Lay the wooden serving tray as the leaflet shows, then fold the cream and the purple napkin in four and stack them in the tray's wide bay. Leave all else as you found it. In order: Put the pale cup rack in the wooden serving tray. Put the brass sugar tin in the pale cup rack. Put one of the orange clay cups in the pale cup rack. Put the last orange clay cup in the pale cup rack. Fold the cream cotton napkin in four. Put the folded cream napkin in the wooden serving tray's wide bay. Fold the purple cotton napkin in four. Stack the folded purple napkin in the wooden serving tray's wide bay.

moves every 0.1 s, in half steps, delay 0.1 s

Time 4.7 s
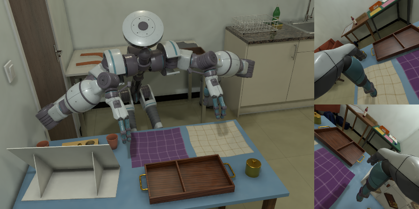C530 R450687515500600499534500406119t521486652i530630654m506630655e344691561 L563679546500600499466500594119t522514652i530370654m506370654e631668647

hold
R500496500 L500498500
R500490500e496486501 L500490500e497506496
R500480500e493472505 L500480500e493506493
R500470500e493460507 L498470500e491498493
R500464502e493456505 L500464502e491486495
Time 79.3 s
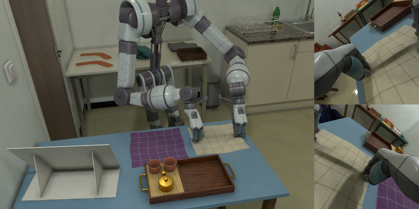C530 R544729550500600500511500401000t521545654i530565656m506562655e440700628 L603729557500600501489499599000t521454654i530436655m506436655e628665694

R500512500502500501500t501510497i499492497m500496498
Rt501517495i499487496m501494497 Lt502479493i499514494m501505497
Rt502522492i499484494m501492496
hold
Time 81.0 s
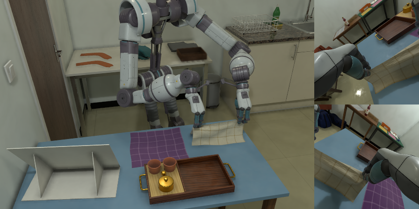C530 R545700544500600499511499401000t521549654i530560654m506562655e449696614 L604700551500600499489501599000t521453654i531435655m506436654e633654686

R506474430 L509472431
R508478428 L508476428
R506478430 L509478431
R506482445 L506482445
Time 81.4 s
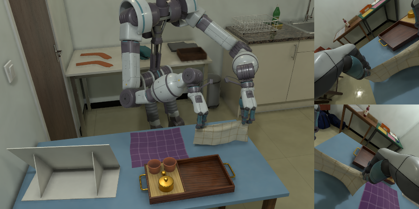C530 R547694530499600500511500401000t521549654i530560654m506562655e455692605 L606694537499600500489500599000t521453654i531435655m506436654e629650673

R504488460 L506486459
R501494479 L503494479
R500498494
hold
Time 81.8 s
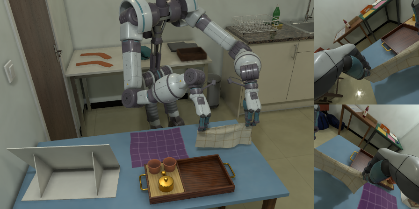C530 R547691523500600500511500401000t521549654i530560654m506562655e457690602 L607691530499600500489500599000t521453654i531435655m506436654e627648668

hold
hold
hold
hold
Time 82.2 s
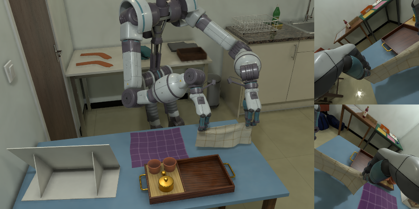C530 R547691523500600500511500401000t521549654i530560654m506562655e456690602 L607691530500600500489500599000t521453654i531435655m506436654e627648668

hold
hold
hold
hold
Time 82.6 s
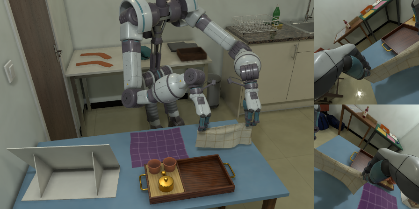C530 R547691523500600500511500401000t521549654i530560654m506562655e456690602 L607691530500600500489500599000t521453654i531435655m506436654e627648668

hold
hold
hold
hold
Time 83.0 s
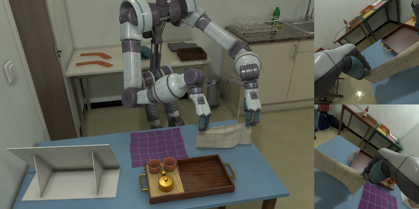C530 R547691523500600500511500401000t521549654i530560654m506562655e456690602 L607691530500600500489500599000t521453654i531435655m506436654e627648668

hold
hold
hold
hold
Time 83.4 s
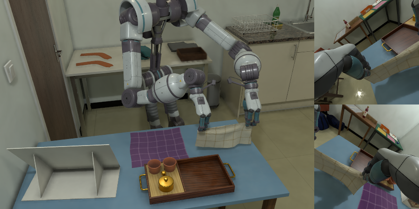C530 R547691523500600500511500401000t521549654i530560654m506562655e456690602 L607691530500600500489500599000t521453654i531435655m506436654e627648668

hold
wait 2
R500512506 L500514506
R497526513 L498528515
R495544528496498499500e470516529 L497544528496500499500
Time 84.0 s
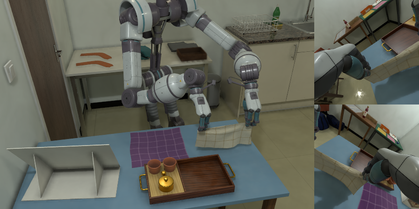C530 R547693524500600500511500401000t521549654i530560654m506562655e456691604 L607693531500600500489500599000t521453654i531435655m506436654e627650669

R495548536489498499500e459520540 L496548538489500499500e511532555
R493550550481500499500e450524555 L497552551483500498500
R494546555476500496500 L494546555475500498500
R493546560472500497500 L493546560472500497500
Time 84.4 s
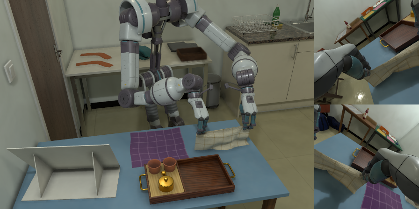C530 R547701530500600493511493401000t521549654i530560654m506562655e449695610 L606702537501600493489507599000t521453654i531435655m506436654e629655679

R491546560470500498500 L494546562470500498500
R491546560470500498500 L493546560470500498500
R493548558470500498500 L493548560470500498500
R493548558470500498500e451510563 L493548558470500496500
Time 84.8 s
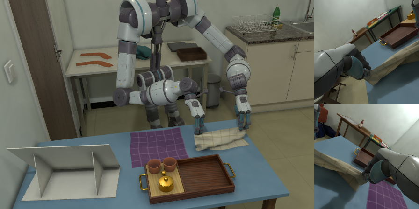C530 R545711543503596471511471405000t521549654i530560654m506562655e436700628 L604712550503596471489529595000t521453654i531435655m506436654e627669705

R493546560470500498500e454506560 L493546560470500496500
R491546560470500498500e458504559 L493548560470500498500
R492546556472500497500 L494546555472500497500
R494540547477500498500 L494542547477500498500
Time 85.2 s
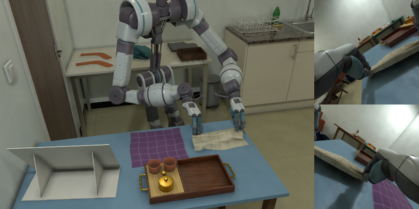C530 R544720554505587452510452413000t521549654i530560654m506562655e427701640 L603721561505588452490548587000t521453654i531436655m506436654e617681725

R497528534483500498500 L497530534482500496500
R498516517489500499500 L500516516489500499500
hold
hold
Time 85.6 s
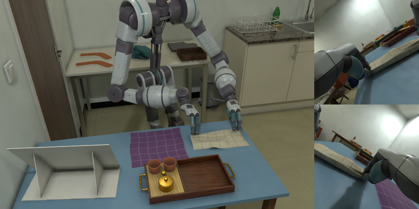C530 R543725560506582442509442419000t521549654i530560654m506562655e425701645 L603725567506582443491557581000t521453654i531436655m506436654e610686733

hold
hold
hold
Rt502515494i499493497m500496497 L501500502t502484494i499511496m500503498
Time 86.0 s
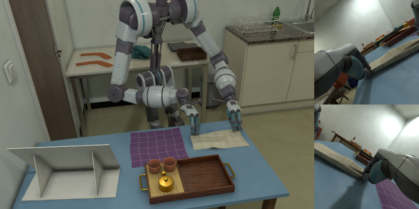C530 R543725560506582443509442419000t521549654i530560654m506562655e425701645 L603726567506582443491557581000t521453654i531436655m506436654e610686732

R501500502t501500498i500511502m500510499 Lt501499498i499496500m499491500
R499500502t501483500i501524502m500521500 L501500502t501516499i499480500m499477501
Rt501476500i501527500m500527501 L501498502t501522500i499474501m500480500
R499500502t500478501i499521499m500520500 L499498504i500479499m500482500
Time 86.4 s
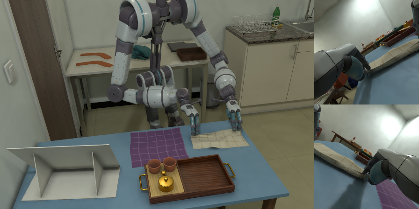C530 R543725560506582443509442419013t522541653i531575656m506576655e425701645 L603726567506582443491557581016t522459653i530425655m505422655e610686733

R501498504 L499498504i500490499
R500496506 L498498507
R500494508502500499500m500501500 L498494507t500504500
R499484511504500501500t500497500 L498486509504498499500
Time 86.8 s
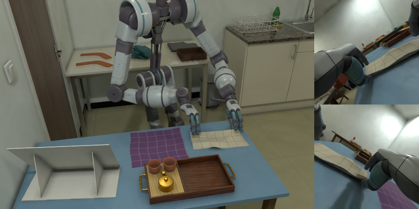C530 R543725561506582443509442419044t521526653i530590655m506591654e425701646 L602725568506582443491557581043t522473653i530410655m506409654e610686734

R499474511509500502500t500499500 L501474510508498500500
R500458508517500502500e508502490 L500456508517500502500t499500500
R502448506523500502500t500501500e516502483 L502448506523500502500t500499500
R501462502517500502500 L501462502518500504500
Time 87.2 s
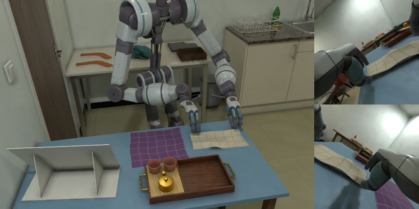C530 R543718563506586450510450414046t521524653i530590655m506591654e426701644 L602718570506586450490551586046t521476653i530410655m506409654e619679732

R500486500 L499486502509502502500
hold
L500496500
R500498500500500500500
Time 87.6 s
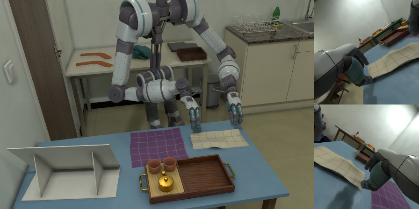C530 R543715564505589455510455411045t521525653i530590655m506591654e427701644 L602715571505589455490545589045t521475653i530410655m506409654e622676731

hold
L501502498
hold
hold
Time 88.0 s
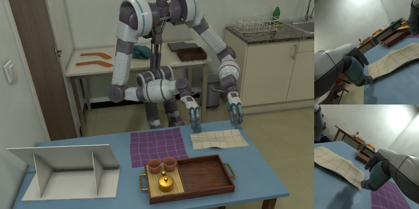C530 R543715564505589455510455411045t521525653i530590655m506591654e427701644 L602716571505589455490545589045t521475653i530410655m506409654e622676731

hold
R500486500t500497500i500504500m500504500 L500486500
R501470498500498500500t500493500i500507500m500507500 L500470500
R507456494502490501500t500490500i500510500m500510500 L498442507506498500500e529474492
R512454493507480502500t500489500i500510500m500510500 L494428516513496503500e542462487
